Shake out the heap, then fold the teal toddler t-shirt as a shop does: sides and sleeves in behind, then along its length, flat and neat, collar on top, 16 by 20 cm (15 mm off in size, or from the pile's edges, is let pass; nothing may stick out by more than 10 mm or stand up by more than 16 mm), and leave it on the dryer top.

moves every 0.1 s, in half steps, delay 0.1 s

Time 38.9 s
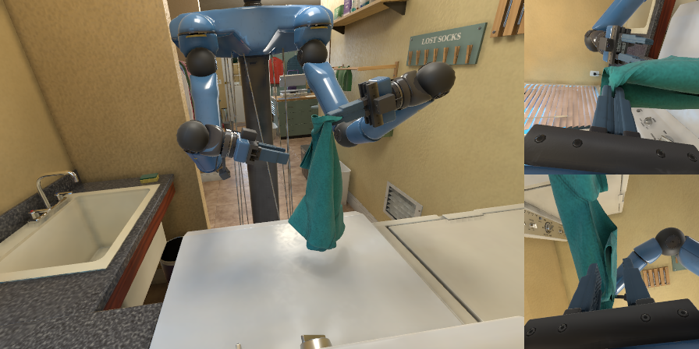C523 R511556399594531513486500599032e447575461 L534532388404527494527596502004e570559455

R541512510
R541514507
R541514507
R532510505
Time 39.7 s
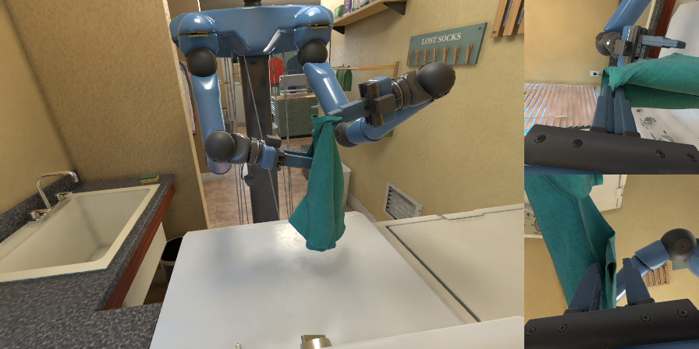C523 R526561401595528514485500599032e452576464 L534532388404527494527596502004e570559455

hold
hold
hold
hold
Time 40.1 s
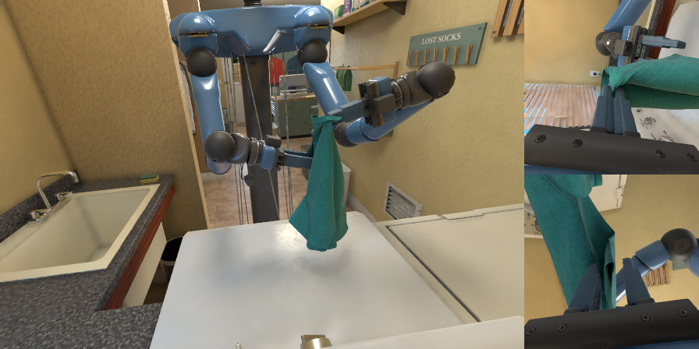C523 R526561401595528514485500599032e452576464 L534532388404527494527596502004e570559455

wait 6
R500500500500500500492
hold
hold
hold
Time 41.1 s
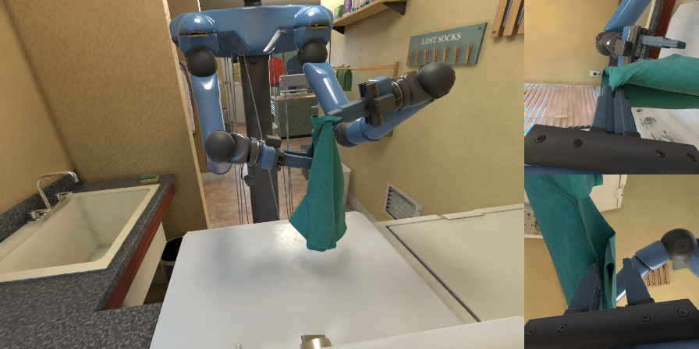C523 R526561401595528514485500599032e452576464 L534532388404527494527596502004e570559455

hold
hold
R500498503500500500492
hold
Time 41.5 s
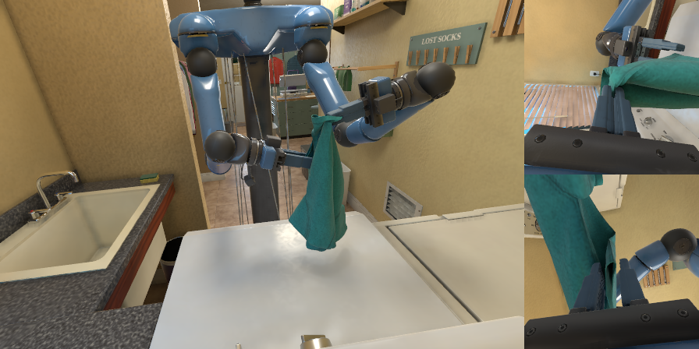C523 R526561401595528514485500599017e452576464 L534532388404527494527596502004e570559455

hold
hold
R500500500498500499493
hold
hold
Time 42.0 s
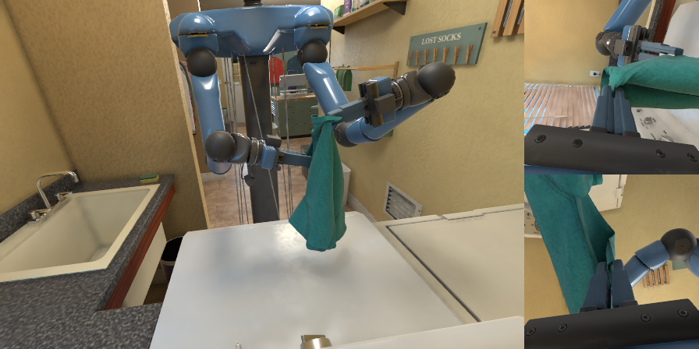C523 R526561401595528514485500599008e452576464 L534532388404527494527596502004e570559455

hold
R499498502500500500495
hold
R500500500
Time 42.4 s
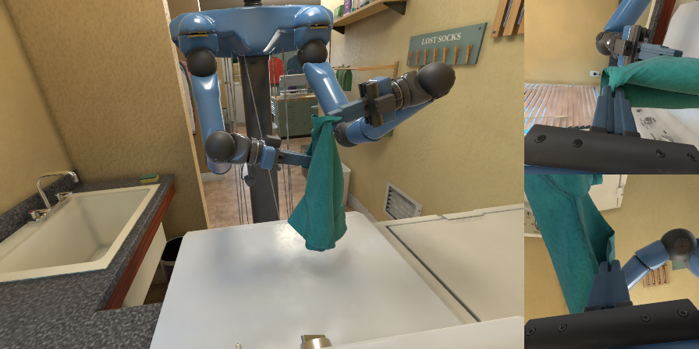C523 R526561401595528514485501599003e452576464 L534532388404527494527596502004e570559455

R500500500
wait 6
R496496499496504502500 L500498500500494500500
R493494497489506504500 L499498502500488500500
R488492496482508506500 L500496503500482497500
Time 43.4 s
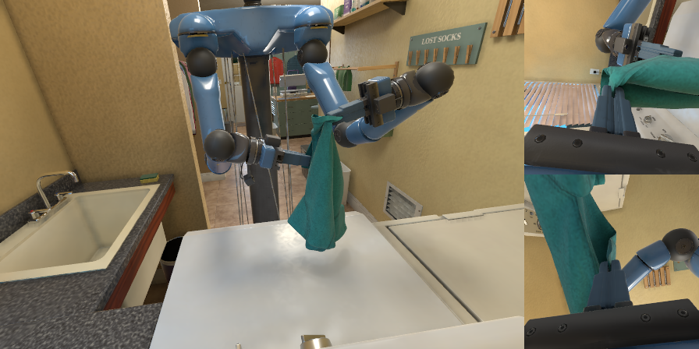C523 R525560401595529511487503599003e452576465 L534531387404527491527596503004e570559455

R485490496477510510500 L499496502500476497500
R484488495476512511500 L497496503501474498500
R485486493477512510500 L499496502501474498500
R483486492477510510500 L498496499503474497500
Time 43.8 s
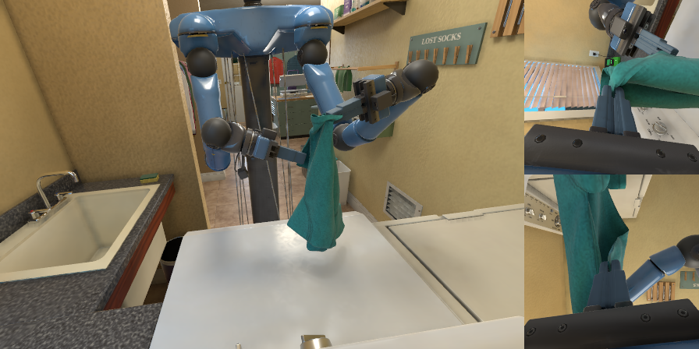C523 R522558399593537499494518598003e451577467 L534531388408529475528596508004e569564460

R483486492477510510500 L498498499503474497500
R482486491475512508500 L497498500500476497500
R482486491475512508500 L497496500500476497500
R482484491476512511500 L497496500503474497500
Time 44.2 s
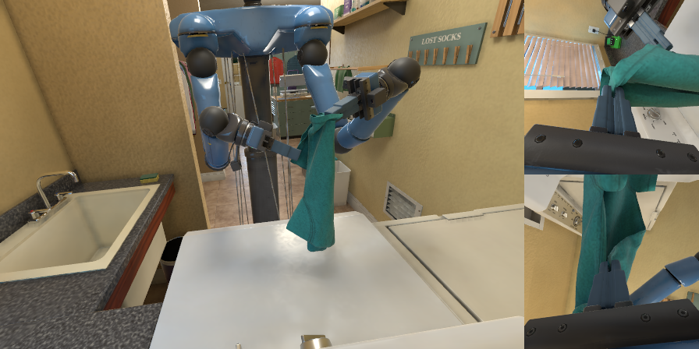C523 R518555397589542484500536593003e451578469 L534530387415532458528595515004e566568465

R482482491476512511500 L498496499503474497500
R482482491477510510500 L498496499501474498500
R482482491477510510500 L498496499501474498500
R480482489475512508500 L498496499503474497500
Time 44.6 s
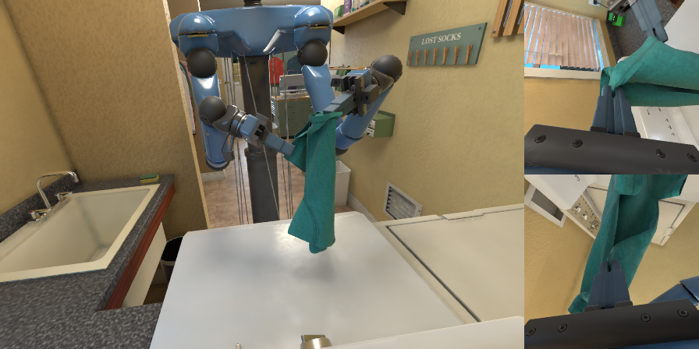C523 R514551395584545469504552585003e450579471 L534530387426534442526594522004e563571469

R480480489475512508500 L500496497501474496500
R479480491476512511500 L500496497501474496500
R478480490477512512500 L500498497503474497500
R479480488483514515500 L500496497504474498500
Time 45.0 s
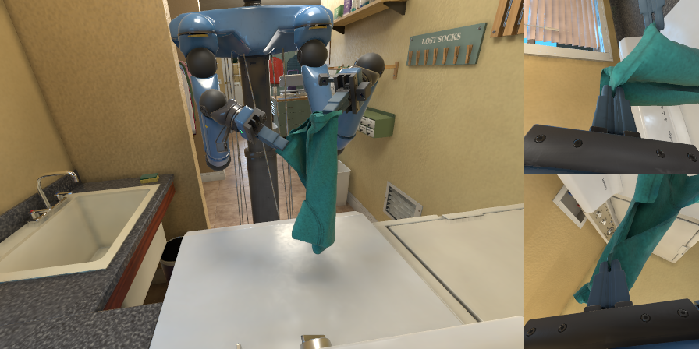C523 R509547393577544453506567574003e450580473 L533529386440537429524593528004e560573471

R479480488491516518500 L500496497506474499500
R476480488492518519500 L500498497506474499500
R474480487492520519500 L498498496506472499500
R476478486492518519500 L497496497507472498500
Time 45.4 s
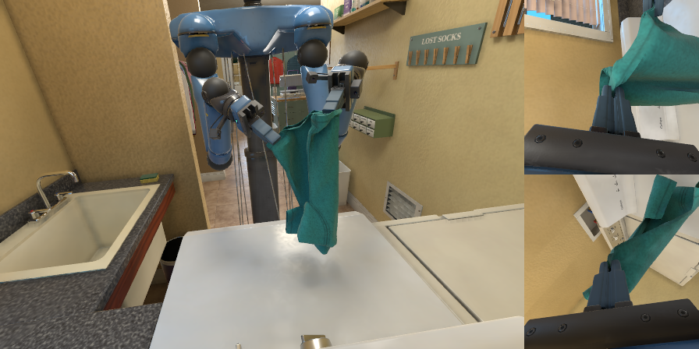C523 R504543390563549441506574567003e452579471 L533529386455540420518591536004e555574472

R474476484491518521500 L497496500507474498500
R473476486491518521500 L496496499507474498500
R473476486492518519500 L497496497506472499500
R474476484492518519500 L497496497506472499500
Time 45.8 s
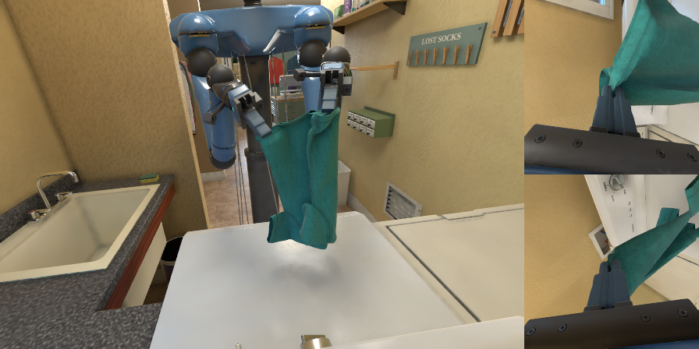C523 R498538387547554430503578562003e456576466 L533528385473545415512589543004e550573470

R473474483491520521500 L497496500507472498500
R473472483491520521500 L496496499507474498500
R473472483492518519500 L496496499507474498500
R471472485492518519500 L496496499507472498500
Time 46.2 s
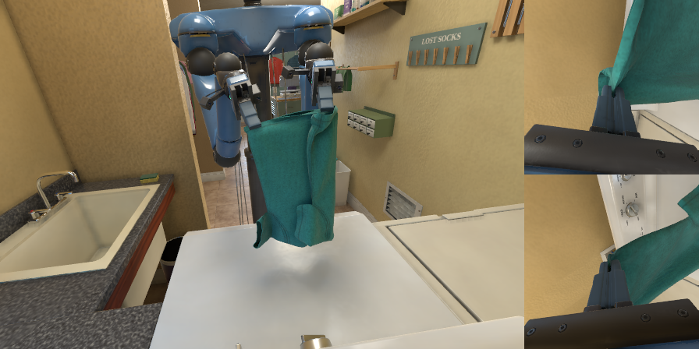C523 R492532383527555421499582557003e461573461 L532527385492549413503587549004e543572468

R471472485491518518500 L496496499506472499500
R477478487493514515500 L496496502503478500500
R483484492496510512500 L497498503503486500500
R493492497497506507500 L502498501503492500500
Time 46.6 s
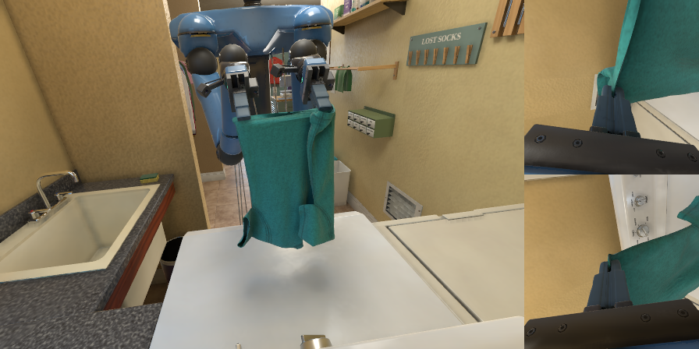C523 R487527380512554416495584553003e466569458 L531527385507552415495585552004e536569466

R497496500 L504498501
hold
hold
hold
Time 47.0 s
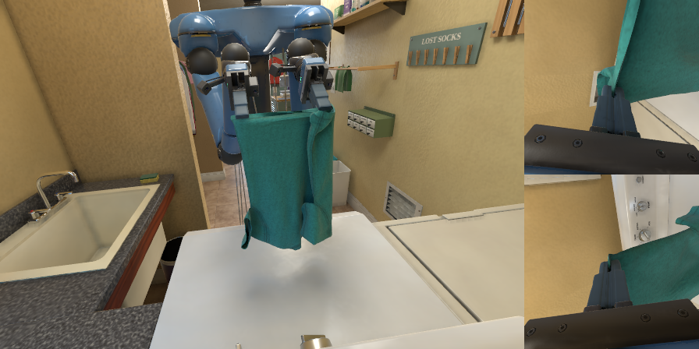C523 R487526380509553416494585553003e467569457 L531526385509553416494585553004e534569465

hold
hold
hold
hold
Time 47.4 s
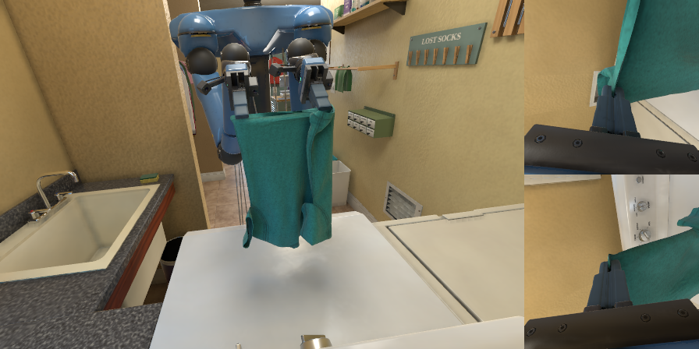C523 R486526380509553416494585553003e467569457 L531526385509553416494585553004e534569465

hold
hold
hold
hold
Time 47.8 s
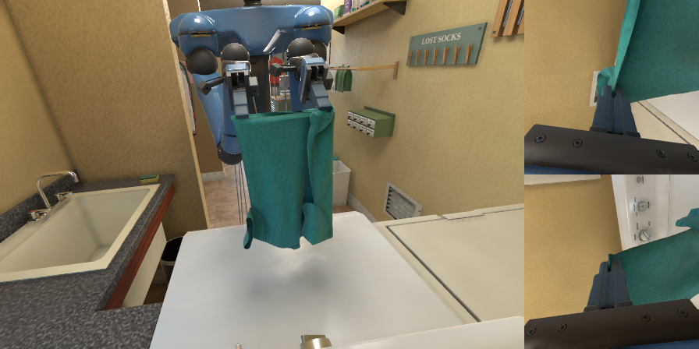C523 R486526380509553416494585553003e467569457 L531526385509553416494585553004e534569465

hold
hold
hold
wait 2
R500494500 L497506500498500506500
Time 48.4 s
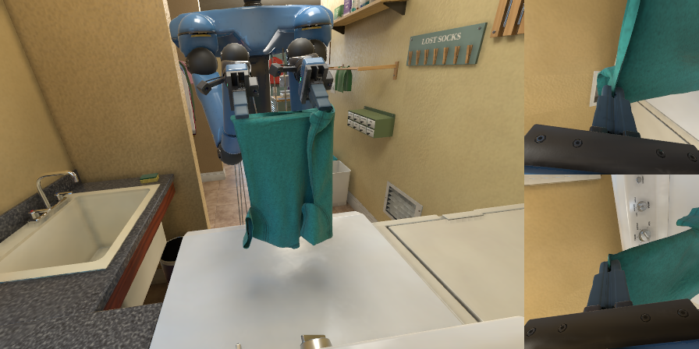C523 R486526380509553416494585553003e467569457 L531526385509553416494585553004e534569465

R502488501497500500500 L493512499497500513500
R504482501496500499500 L490518500495500519500
R507478503496500499500 L487524500494500523500
R509478505496500499500 L486524502494498526500
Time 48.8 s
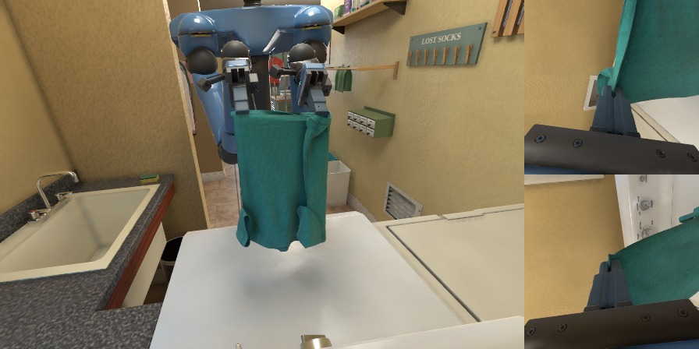C523 R487524380509551415494586551003e468568457 L529530385504551414484585550004e535571468

R507476503496500499500 L483524502494498526500
R506476502496500499500 L482524501494500526500
R506478505496500499500 L482524501492500527500
R507478503493500499500 L483524502492500527500
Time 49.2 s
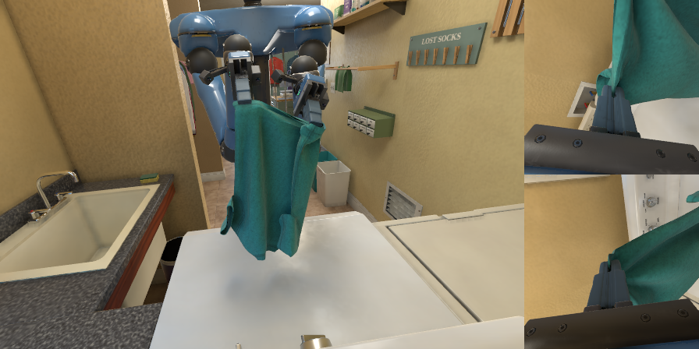C523 R489519381509549413495587549003e470566455 L525535385495548412467582547004e538575475

R507476503 L484524500494500526500
R507474503496500499500 L484524500494500526500
R507476503496500499500 L484524500494498526500
R506482502496500499500 L487518500495498519500
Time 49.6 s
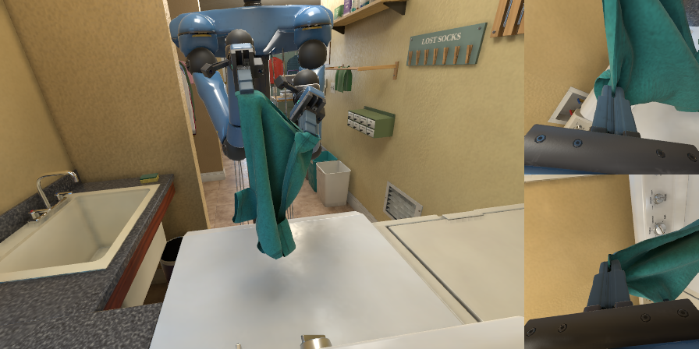C523 R490514381509546411495589545003e473564453 L521540385486541410451576543004e541579483

R503486503 L492512501497500513500
L496506502499500507500
hold
L500502500
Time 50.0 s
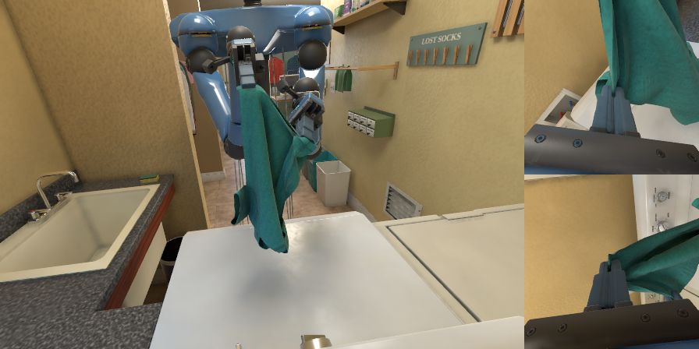C523 R491512382510545411495590544003e474562453 L520542385483538409444572541004e542581488

hold
hold
hold
hold
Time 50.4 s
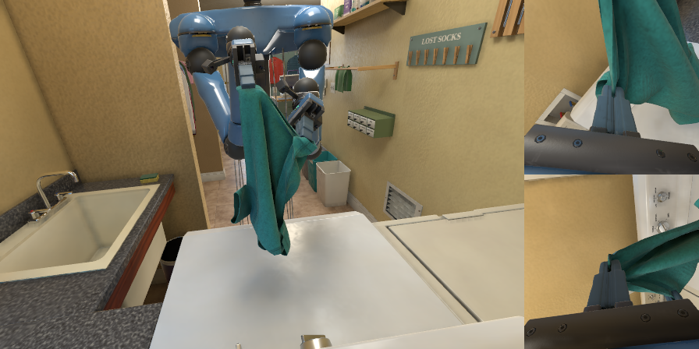C523 R491512382510544411495590544003e474562453 L519543385483538409444572541004e542581488

L502500501500500500521
hold
hold
hold
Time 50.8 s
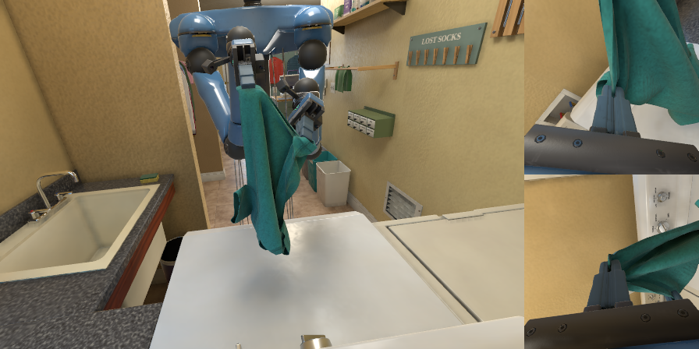C523 R491512382510544411495590544003e474563453 L519542385482538409444572541004e542581488

hold
hold
L500498500500500500520
hold
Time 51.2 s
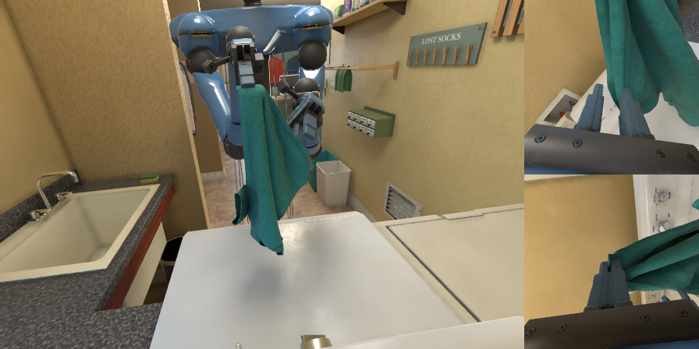C523 R491512382509544411495590544003e474562453 L520543385483538409444572541032e542581488

hold
hold
hold
L502494514
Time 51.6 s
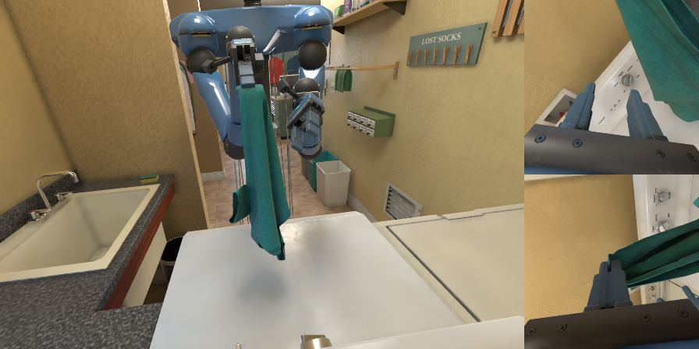C523 R491512382509544411495590544003e474562453 L520543385482538409444572541045e542581488

L503486531
L505480545
L508480550
L511488537502504507500
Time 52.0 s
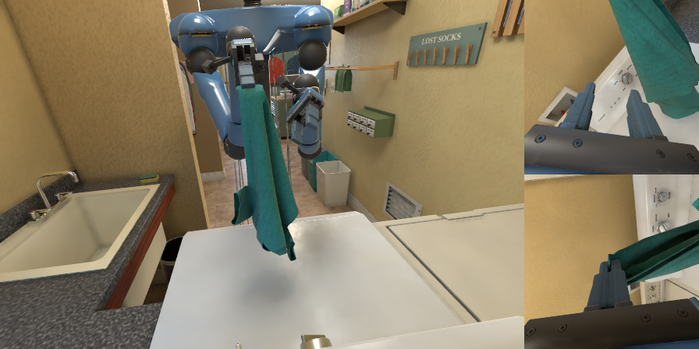C523 R491512382510544411495590544003e474562453 L521540392483538409444572541045e543582490

L512496517506512515500
L513502506508516522500
L513504503510516523500
L513506503508516522500
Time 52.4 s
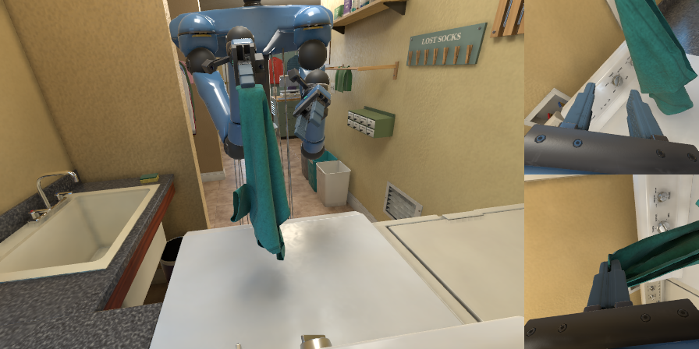C523 R491512382510544411495590544003e474562453 L523539396470539413440563549045e546582491

L513508506507516523500
L512512507507516523500
L512512507508516522500
L514516508508516522500
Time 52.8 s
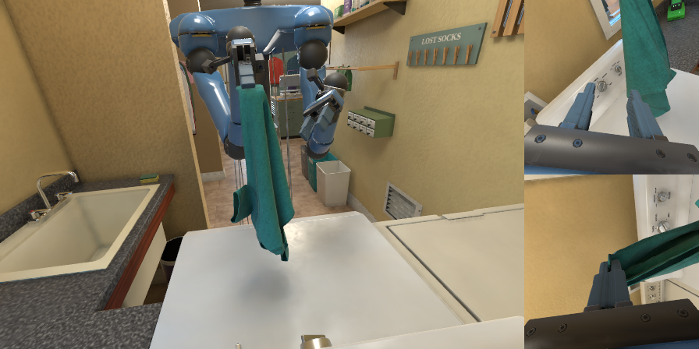C523 R491512382510544411495590544003e474562453 L526541397453538420437549560045e550583492

L515522507508516525500
L515526504508518525500
L516530505508518522500
L515534507508516522500
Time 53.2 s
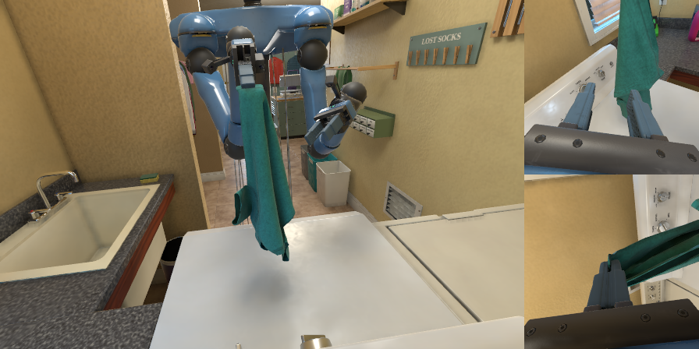C523 R491512382510544411495590544003e474562453 L530546398437533430438533571045e554583494

L515538507507516523500
L517544508507516523500
L519548508508516522500
L516544505508512519500
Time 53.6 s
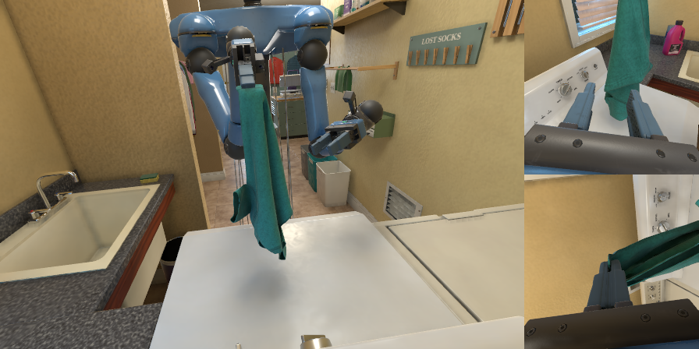C523 R491512382510544411495590544003e474562453 L533555400424524440443518580045e555584498

L510534503504510514500
L503518503502506507500
L502506501
hold
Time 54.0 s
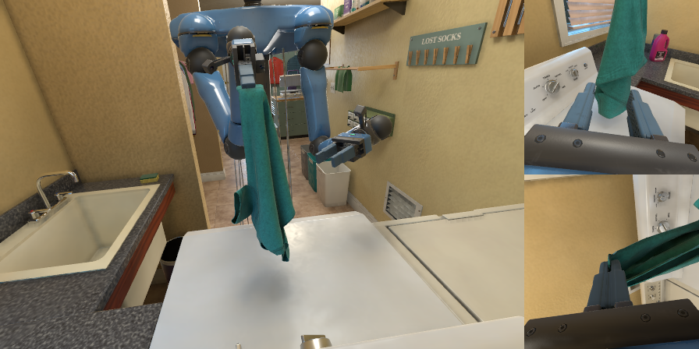C523 R491512382509544411495590544003e474562453 L536561400418519446447510584045e556584499

hold
hold
hold
hold
hold
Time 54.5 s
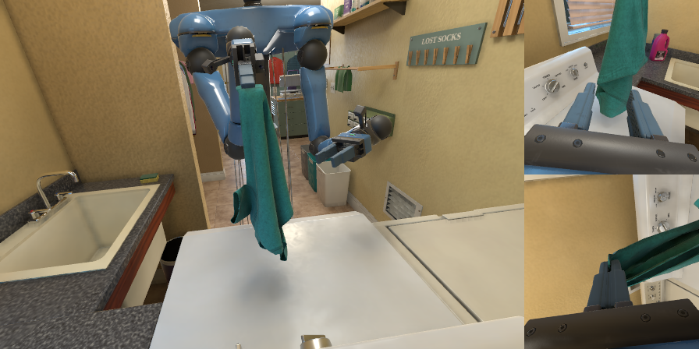C523 R491512382509544411495590544003e474562453 L536562400418519446447510584045e556584499

hold
hold
hold
hold
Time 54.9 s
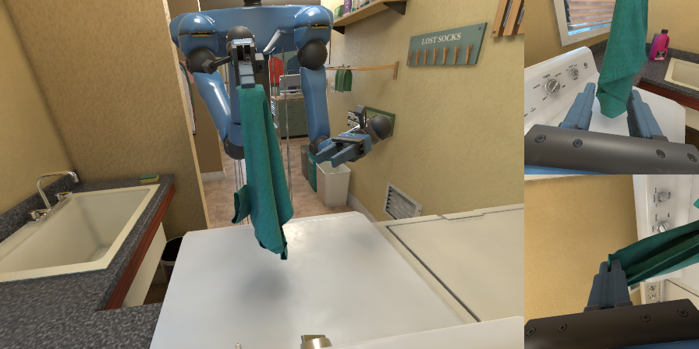C523 R491512382509544411495590544003e474562453 L536562400418519446447510584045e556584499

hold
hold
hold
hold
hold
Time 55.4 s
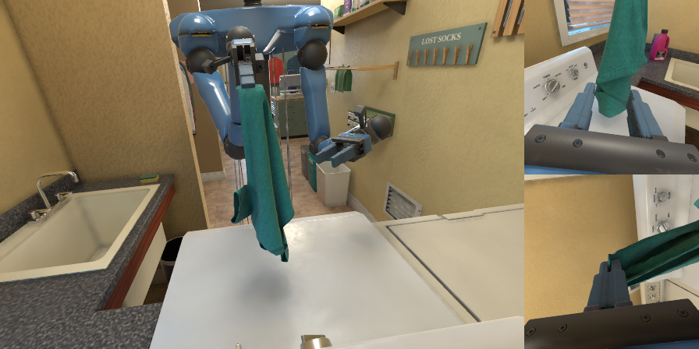C523 R491512382509544411495590544003e474562453 L536562400418519446447510584045e556584499

hold
hold
hold
hold
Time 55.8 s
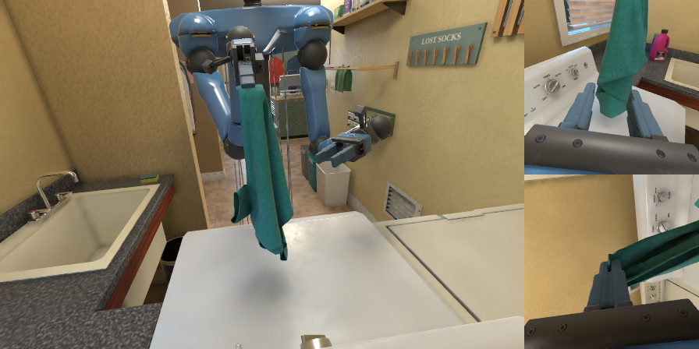C523 R491512382509544411495590544003e474562453 L536562400418519446447510584045e556584499

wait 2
R505502494501502498500 L497508497499498494500
R511504486504506498500 L493518492498498486500
R516508477508508496500 L490528490496498479500
R520510472509510495500 L488534486494496475500
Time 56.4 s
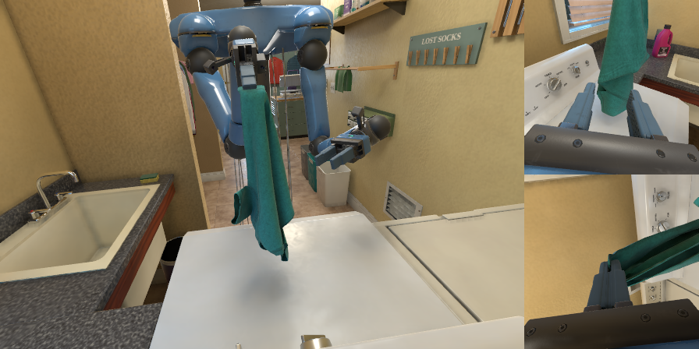C523 R492512380508546411497589546003e475562452 L535563399420523445446514583045e556584499

R521512473511512496500 L490536484496496473500
R520510475511514496500 L490536487494498472500
R522510476508514496500 L493534489494498472500
R520510478508512496500 L495532491494498472500
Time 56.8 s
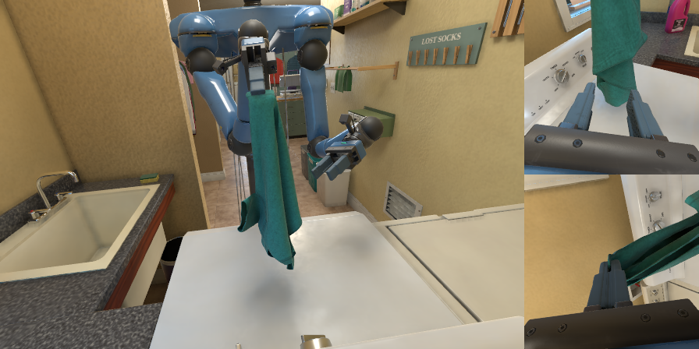C523 R496515374502553415504585553003e478558450 L533571396427536442449528581045e554584500

R519508479508512496500 L496530492493498471500
R519508479508512496500 L496530492493500471500
R521508481507514498500 L498528490494500472500
R519508482508514499500 L499526492494500472500
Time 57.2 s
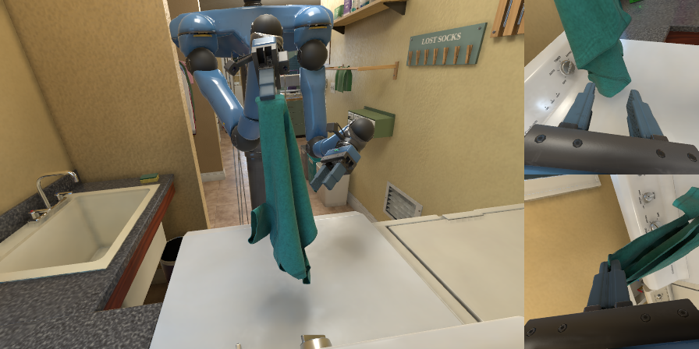C523 R501517369495558419512581557003e482554447 L531578394436547439456543579045e553584501

R518508484508514499500 L501524493493500471500
R520508485507514498500 L501524493493502471503
R518508487504512498500 L501522496493502471500
R518506487504512498500 L501520496494502469500
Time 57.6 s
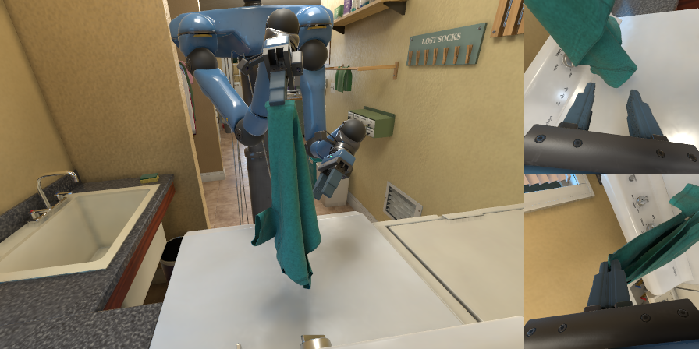C523 R505519365487563423519578560003e486549446 L531584392447556436467556576045e551585501

R517506488506514499500 L504518495494502469500
R517504488504514501500 L504516495491502470500
R517504491504514501500 L505514497491504470500
R519504492504514501500 L505512497494504469500
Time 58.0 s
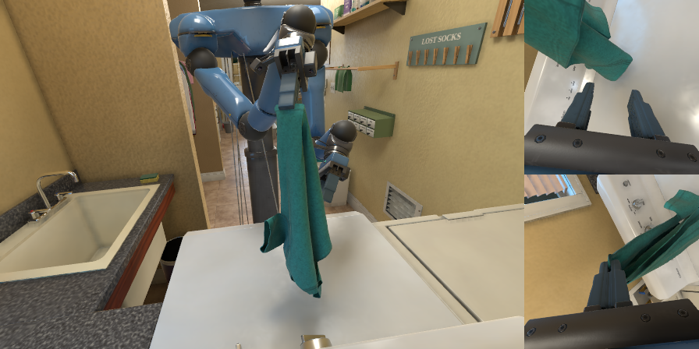C523 R509521362479565427525575561003e490544444 L532589391460563433483566573048e550585502

R516504493502514501500 L505508497494504469500
R515502494502512501500 L505506497492504468500
R515502494502512501500 L505506497491504470500
R515502494502514501500 L507504498493506471500
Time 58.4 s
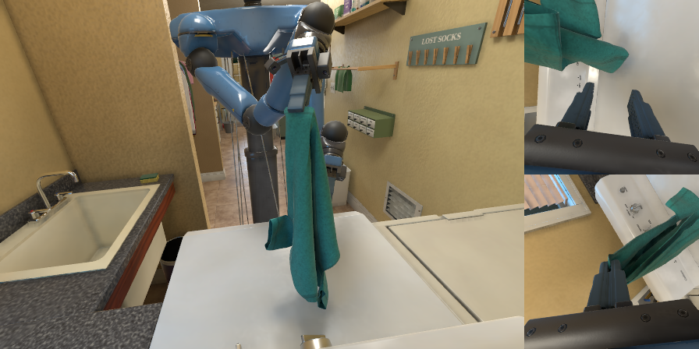C523 R513522360470567432531574559003e494538443 L534591390475567430504573569048e549585504

R515502497502514501500 L507502498494506469500
R515500497500512503500 L507500498492504468500
R514500498499512504500 L506496499492504468500
R514498501499512504500 L506494499492506468500
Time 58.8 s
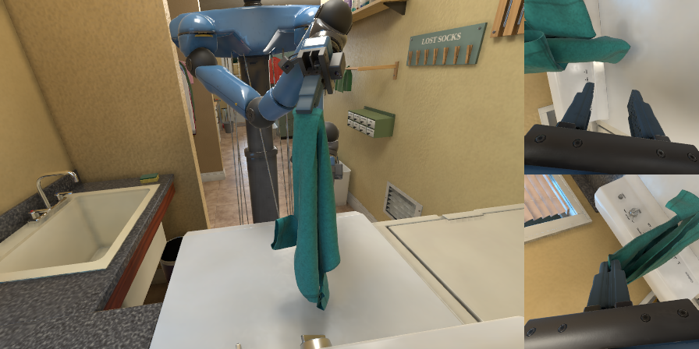C523 R516522359463567436535574557003e497534443 L535591389487567427522574564048e548585504

R514498501500512503500 L506492499492506468500
R513498500497512503500 L506490499492506468503
R512498502497512503500 L504488498492506468500
R513496503496512505500 L506488499494506469500
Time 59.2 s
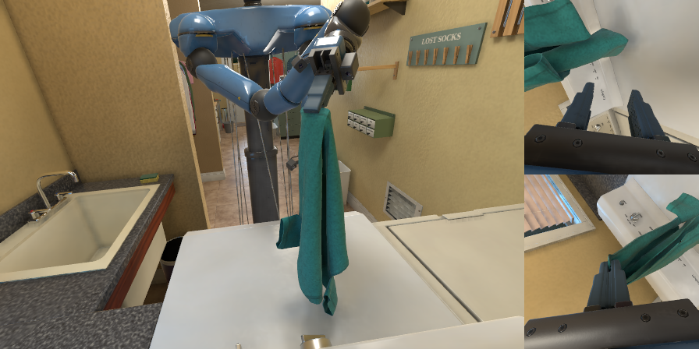C523 R519522358455565439538576553003e500528443 L536590389500564423542570558048e548585506

R513496503496512505500 L504486501494506469500
R513496503496510505500 L504482501493506467500
R512494504496510505500 L502480501493506467500
R511492506496510505500 L500478503492506468500
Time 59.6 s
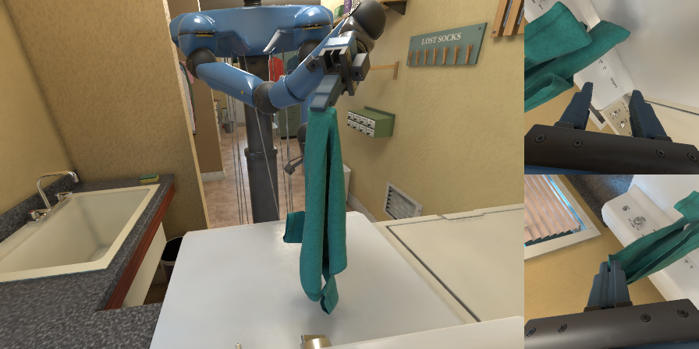C523 R522522359447562442540579548003e503523443 L537587389511559420561560552051e547585507

R509492508495510506500 L500476503492506468500
R511492509493510505500 L500476503492504468500
R511492509493510505500 L497474503492504468500
R511490506493510505500 L496472505493506467500
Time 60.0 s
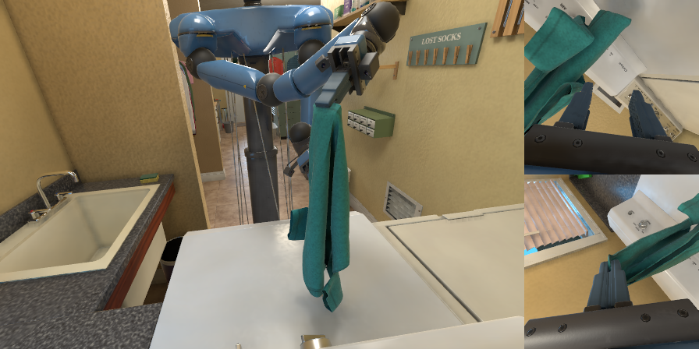C523 R525520360440557444540582542003e506518444 L537582389521550416576546546051e547585508

R509492508494508508500 L496470505493506467500
R510490510492508507500 L496468505492504468500
R510490510492508507500 L492466507491504467500
R508488509492508507500 L491466508492504465500
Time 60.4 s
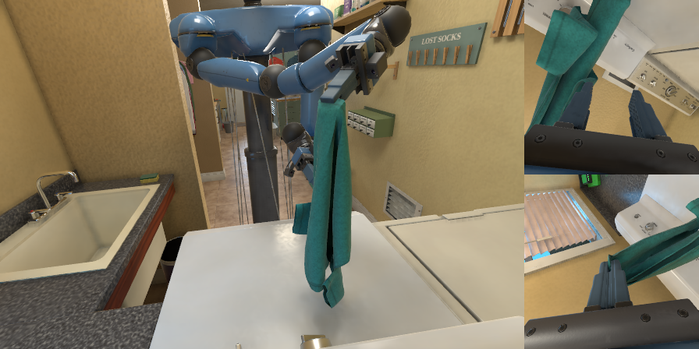C523 R527519362434551445538586535003e509512445 L537575390529539412587528541051e546586509

R507488511492506507500 L491466508493504467500
R508488512492506507500 L491466508494504469500
R508492509493504505500 L492472507494502475500
R503492505495502503500 L493480505495502483500
